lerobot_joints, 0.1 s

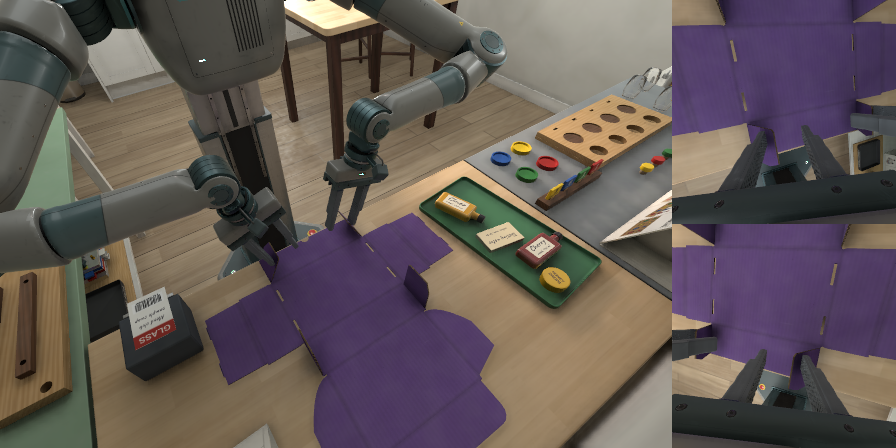R joints 59 41 -91 128 -121 71 -92, 409 -83 76, 0 29 -96, -1 -96 -29, 55. L joints 58 40 -89 128 -121 73 -93, 411 80 76, 0 -29 -96, -1 -96 29, 56. Torso joints 816. Base. Camera 877 -192 674, -58 32 -75, 53 85 -5
{"right_j1.pos": 59.2, "right_j2.pos": 40.7, "right_j3.pos": -91.0, "right_j4.pos": 128.1, "right_j5.pos": -121.1, "right_j6.pos": 70.8, "right_j7.pos": -91.5, "right_grip.pos": 43, "left_j1.pos": 57.7, "left_j2.pos": 40.0, "left_j3.pos": -88.9, "left_j4.pos": 127.6, "left_j5.pos": -120.9, "left_j6.pos": 72.5, "left_j7.pos": -93.1, "left_grip.pos": 44, "t1.pos": 816.1, "forward.pos": 0.0, "left.pos": 0.0, "turn_left.pos": 0.0}

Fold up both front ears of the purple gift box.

{"right_j1.pos": 53.6, "right_j2.pos": 41.6, "right_j3.pos": -90.5, "right_j4.pos": 123.9, "right_j5.pos": -123.8, "right_j6.pos": 60.1, "right_j7.pos": -96.4, "right_grip.pos": 43, "left_j1.pos": 52.4, "left_j2.pos": 40.6, "left_j3.pos": -88.5, "left_j4.pos": 123.3, "left_j5.pos": -123.3, "left_j6.pos": 62.3, "left_j7.pos": -98.0, "left_grip.pos": 43, "t1.pos": 816.0, "forward.pos": 0.2, "left.pos": 0.0, "turn_left.pos": 0.0}
